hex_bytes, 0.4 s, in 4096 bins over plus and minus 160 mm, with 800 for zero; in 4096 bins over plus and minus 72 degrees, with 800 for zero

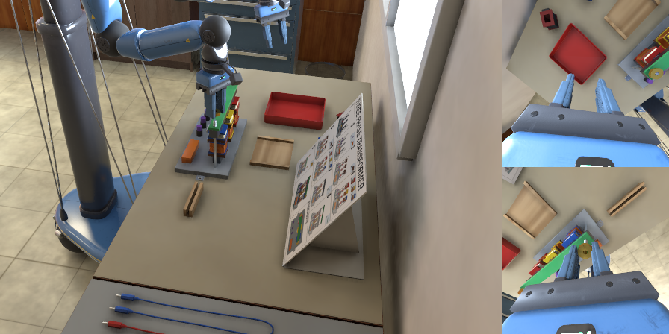R -70 680 1140, -1 100 1, -64 0 -77, 26. L 107 622 1483, 23 97 -11, -92 18 -35, 42. Base. Camera 1672, 2 61 79, 100 -4 0

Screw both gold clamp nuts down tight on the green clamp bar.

80D7F48D47FD80B800FFF8008008008008008008E5800800800
